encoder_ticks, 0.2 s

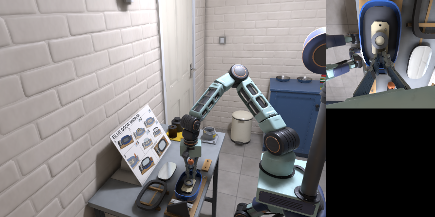R joints 40 48 81 121 126 -63 -39, 396 146 869, -1 0 -100, 95 32 0, 10. Torso joints 276. Base. Camera 107 967 1601, 42 -82 -40, -90 -43 -6
2499,2589,2967,3430,3477,1331,1604,10,276,0,0,2048

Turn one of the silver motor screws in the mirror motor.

2491,2535,2930,3438,3524,1378,1816,7,276,0,0,2048
